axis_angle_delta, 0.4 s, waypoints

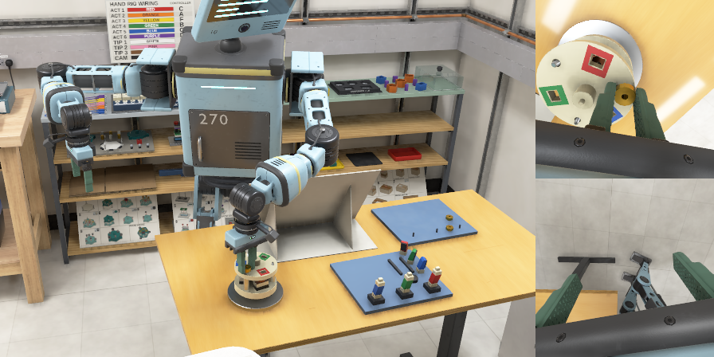R 304 -431 225, 0 -1 -100, -81 -58 1, 110. L 580 93 124, -1 -1 -100, 66 -75 0, 22. Base. Camera 1931 187 1074, -89 -3 -45, -4 100 2

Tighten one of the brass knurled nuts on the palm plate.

right position: 0.0 0.1 0.0
left position: 0.1 0.1 0.0; rotation: 0.00 0.00 -1.00 54.0; gripper: 1.3
base: 0.0 0.0 0.0
